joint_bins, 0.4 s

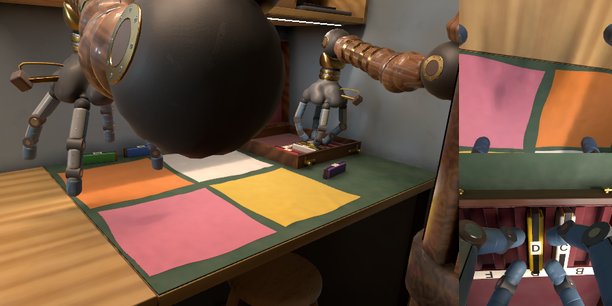R joints -20 10 31 94 0 -98 -67, 624 -289 59, 8 7 -99, 56 82 10, 42, tips 0 -31 179, 31 0 179, 0 31 179, -31 0 179. L joints -46 -24 53 125 18 -102 -113, 438 386 128, 14 2 -99, 40 91 8, 195, tips 0 110 179, 110 0 179, 0 -110 179, -110 0 179. Torso joints 550. Base. Camera -223 471 324, 85 -46 -28, -47 -88 3

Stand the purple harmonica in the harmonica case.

121 116 127 149 129 123 154 61 128 127 128 129 128 128 128 130 128 127 128 128 128 128 128 128 128 128 128 255 128 128 128 128 128 128 128 128 128 128 128 128 128 128 128 128
